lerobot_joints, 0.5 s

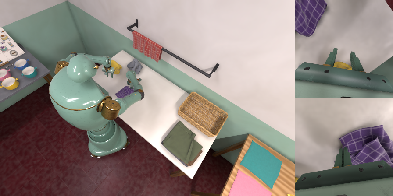R joints 65 4 -88 63 89 -91 -57, 482 -2 23, 1 0 -100, -56 -83 0, 2. L joints 54 47 -66 117 101 -116 -55, 391 213 121, -1 1 -100, -41 91 1, 41. Torso joints 368. Base. Camera -135 -633 1288, 43 29 -86, 64 -77 6
{"right_j1.pos": 65.2, "right_j2.pos": 3.8, "right_j3.pos": -87.6, "right_j4.pos": 62.8, "right_j5.pos": 89.2, "right_j6.pos": -91.3, "right_j7.pos": -57.1, "right_grip.pos": 2, "left_j1.pos": 53.5, "left_j2.pos": 47.4, "left_j3.pos": -65.8, "left_j4.pos": 116.5, "left_j5.pos": 100.9, "left_j6.pos": -116.4, "left_j7.pos": -54.6, "left_grip.pos": 37, "t1.pos": 368.1, "forward.pos": 0.0, "left.pos": 0.0, "turn_left.pos": 0.0}

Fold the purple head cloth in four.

{"right_j1.pos": 68.1, "right_j2.pos": 6.7, "right_j3.pos": -87.0, "right_j4.pos": 70.0, "right_j5.pos": 93.1, "right_j6.pos": -96.5, "right_j7.pos": -51.8, "right_grip.pos": 2, "left_j1.pos": 53.7, "left_j2.pos": 46.3, "left_j3.pos": -66.1, "left_j4.pos": 116.2, "left_j5.pos": 101.0, "left_j6.pos": -117.0, "left_j7.pos": -56.9, "left_grip.pos": 37, "t1.pos": 368.1, "forward.pos": 0.0, "left.pos": 0.0, "turn_left.pos": 0.0}
